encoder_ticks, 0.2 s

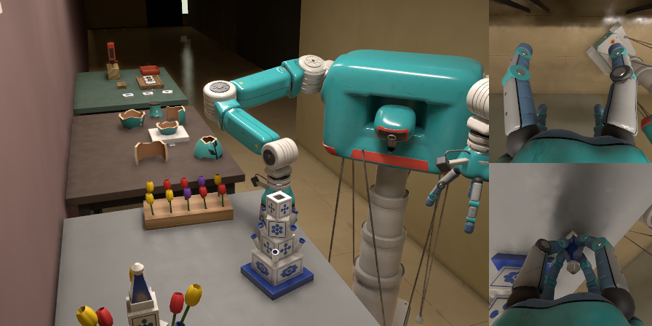R joints 70 53 -78 104 80 -78 -46, 440 -213 42, 0 -1 -100, -38 92 -1, 20, tips 0 -13 124, 18 0 124, 0 21 124, -16 0 124. L joints 90 52 -69 83 -82 97 -39, 521 218 249, 0 0 -100, 0 -100 0, 126, tips 0 73 123, 73 0 123, 0 -73 123, -73 0 123. Torso joints 454. Base. Camera 1396 175 679, -82 -41 -40, -45 89 0
2843,2649,1162,3233,2956,1160,1520,20,0,-13,124,18,0,124,0,21,124,-16,0,124,3077,2639,1262,2997,1119,3153,1606,126,0,73,123,73,0,123,0,-73,123,-73,0,123,454,0,0,2048

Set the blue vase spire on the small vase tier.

2842,2649,1161,3232,2956,1160,1520,3,0,-1,117,1,0,115,0,3,115,2,0,114,3077,2639,1262,2996,1119,3153,1606,126,0,73,123,73,0,123,0,-73,123,-73,0,123,454,0,0,2048
